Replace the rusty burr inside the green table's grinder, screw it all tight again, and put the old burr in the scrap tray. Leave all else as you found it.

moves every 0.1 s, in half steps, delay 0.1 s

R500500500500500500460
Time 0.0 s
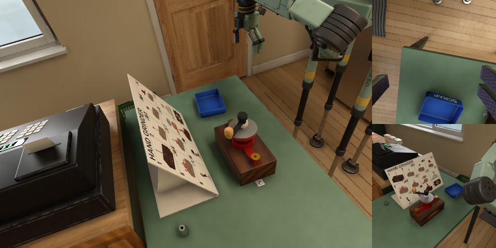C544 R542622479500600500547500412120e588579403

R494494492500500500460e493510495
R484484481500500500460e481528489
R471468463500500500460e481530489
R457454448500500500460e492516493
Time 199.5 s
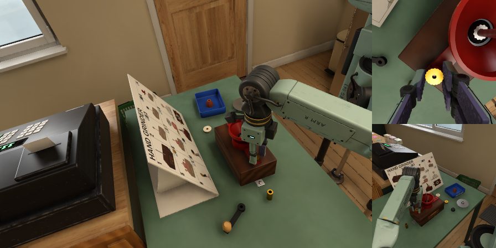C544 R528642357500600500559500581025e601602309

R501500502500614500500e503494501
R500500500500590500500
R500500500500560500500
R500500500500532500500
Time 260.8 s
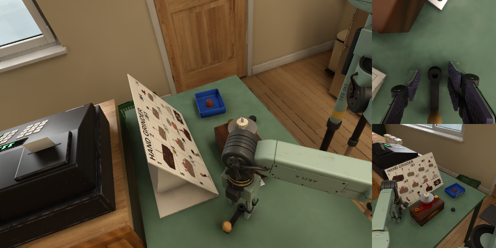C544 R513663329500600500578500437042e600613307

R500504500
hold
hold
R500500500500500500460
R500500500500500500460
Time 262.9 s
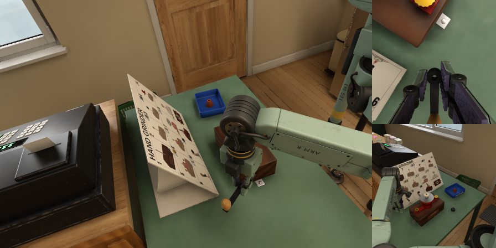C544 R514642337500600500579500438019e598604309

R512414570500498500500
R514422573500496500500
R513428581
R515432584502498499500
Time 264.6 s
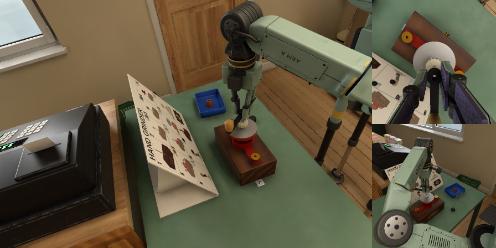C544 R521615377500600500581500442019e589582323

R500520500
R500520500
R500520500
R500518500
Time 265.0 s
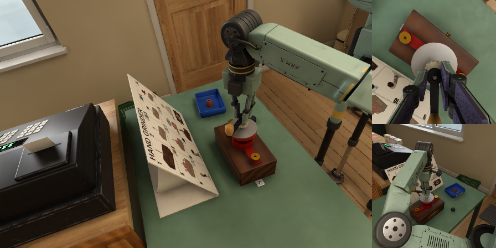C544 R521619377500600500581500442019e589584322

R500512500
R500504500
hold
hold
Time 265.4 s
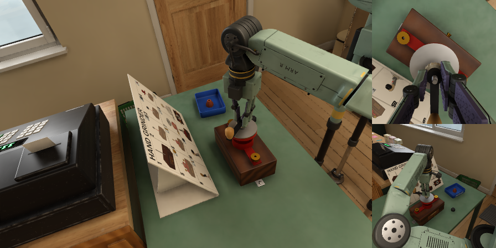C544 R521622377500600500581500442019e589585321

R500500500500500500527
hold
hold
hold
hold
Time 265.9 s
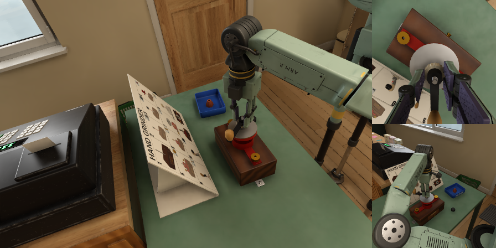C544 R521622377500600500581500442032e589585321

hold
hold
hold
R500490500
R500472500500498500500
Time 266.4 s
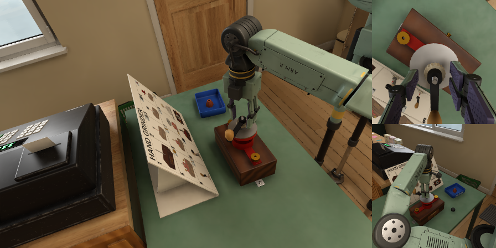C544 R521622377500600500581500442047e589585321

R505458515500492500500e493486512
R513452536500484500500e482488518
R524464562500476500500e477484522
R532488584500468500500e471490523
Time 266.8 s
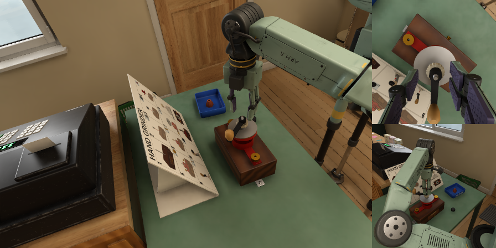C544 R523614380500600500584500446047e587583324

R539518597500460500500e461504519
R537546593502454499500e447526515
R532564584502450499500e446532513
R529578577502450499500e446538513
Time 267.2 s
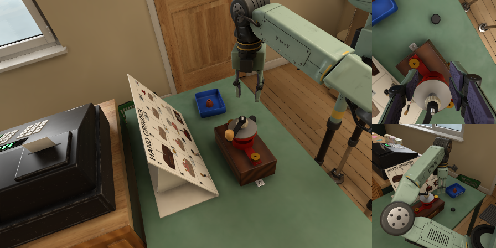C544 R530616398499600499596500471047e579583328

R526586567502450499500e457530512
R522596558502452499500e454538511
R518600547502456499500e461536508
R513602536502462499500e462546505
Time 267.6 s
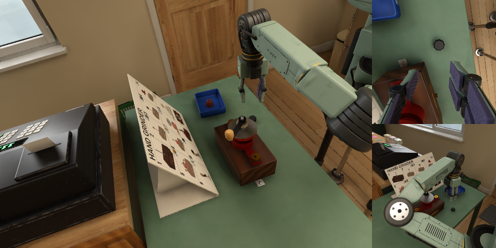C544 R535634413500600499600500507047e569590331

R509588522502470499500e467552501
R505566511503482501500e480542496
R503538505501492502500e492520497
R501516502
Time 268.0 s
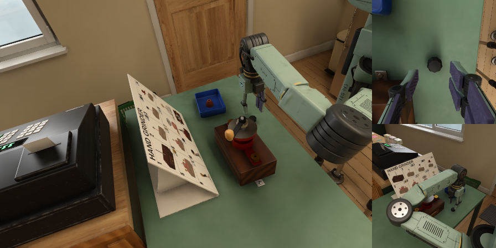C544 R537652418500600500596500528047e563599332

hold
hold
hold
R500512500
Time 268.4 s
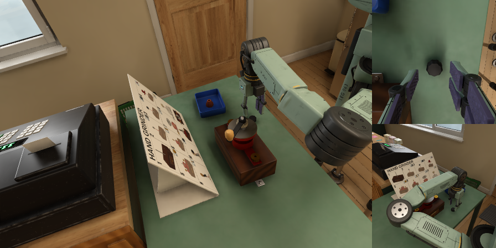C544 R537654418500600500596500529047e562600332

R500524500
R500532500
R500536500
R500532500
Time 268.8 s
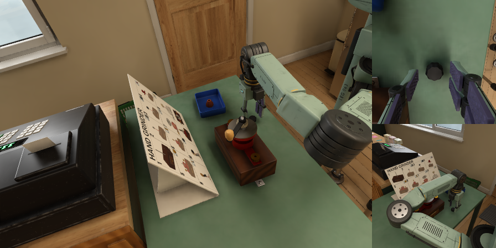C544 R537659418500600500596500529047e562601331

R499522498
R502510499
hold
R500500500
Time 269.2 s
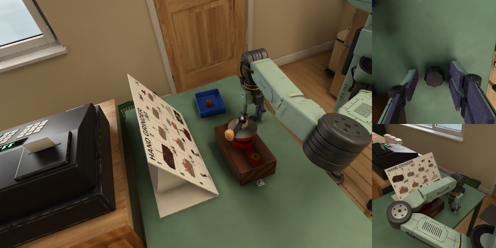C544 R538663418500600500596500529047e561603331

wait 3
R500500500500498500460
R500500500500498500460
R500500500500500500460
hold
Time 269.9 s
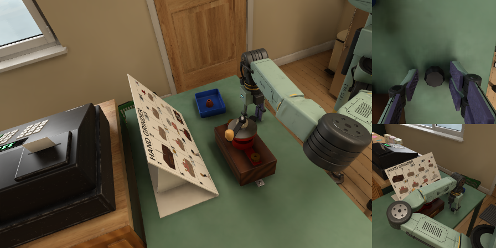C544 R537663418500600500595500530047e561603331

hold
hold
R500500500500500500460
R500500500500500500462
hold
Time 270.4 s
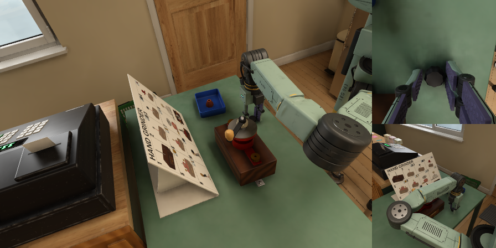C544 R537663418500600500595500530031e561603331

hold
hold
hold
R500490500500498500500
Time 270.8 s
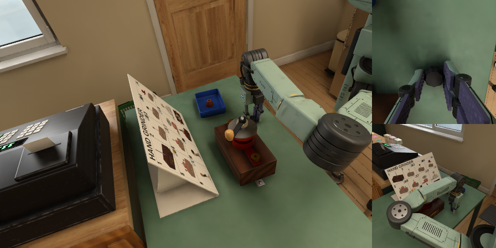C544 R537663418500600500595500530028e561603331

R500474500500494500500
R498448496500484500500
R497422488500472500500
R492402479500460500500
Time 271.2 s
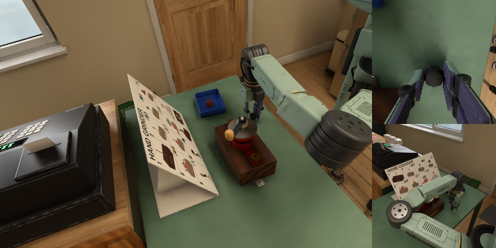C544 R537658418500600500594500535028e562600331

R489398472499452498500e526466494
R485400461499446498500e522480491
R482406453499442498500e533470490
R478410442500438500500e548458490
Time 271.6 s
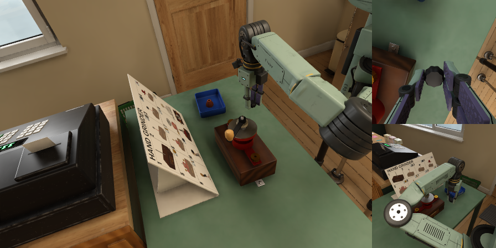C544 R535637412500600500578500563028e568593330

R476416434500438500500
R472428425499440498500
R468438417499442498500
R466452412498448501500
